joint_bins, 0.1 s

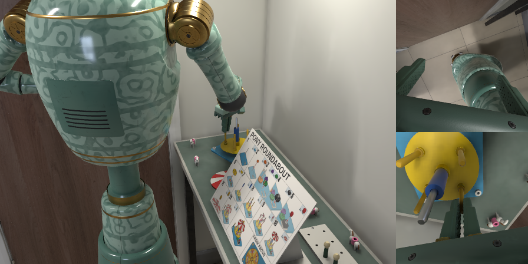R joints 24 18 -21 66 57 -93 -18, 465 -266 106, 8 11 -99, -83 56 0, 6. L joints 18 52 -72 130 48 -95 -83, 235 199 177, 21 -3 -98, -12 -99 0, 110. Torso joints 555. Base. Camera -1022 -480 866, 87 19 -46, 20 -98 -4

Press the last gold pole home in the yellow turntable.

128 128 128 126 127 130 127 0 128 128 128 128 128 128 128 255 128 128 128 128
